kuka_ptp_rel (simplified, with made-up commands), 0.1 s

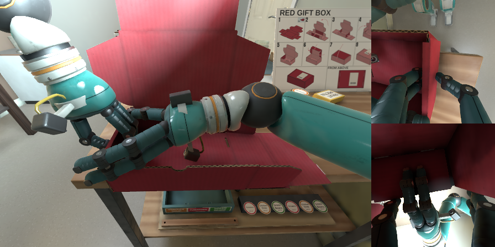R joints 35 28 -42 95 109 -45 -155, 381 96 97, -4 99 -17, -99 -2 12, 126, tips 0 -74 146, 12 74 147, -12 75 146. L joints 52 45 -48 109 -110 88 151, 405 106 43, 0 -24 -97, 4 97 -24, 6, tips 0 12 145, 12 -11 145, -12 -11 146. Torso joints 485. Base. Head -4 37. Camera 194 -6 255, 80 -6 -60, -7 -100 0

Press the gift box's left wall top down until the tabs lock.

R: PTP_REL {A1 0.04, A2 -0.15, A3 0.05, A4 -0.45, A5 0.24, A6 -0.32, A7 -0.11}
L: PTP_REL {A1 1.61, A2 -1.20, A3 -1.69, A4 -0.42, A5 -1.41, A6 2.22, A7 1.66}
L: GRIP(0.0)
L: SET_thumb({thumb_x 0.0, thumb_y -1.6, thumb_z 0.1})
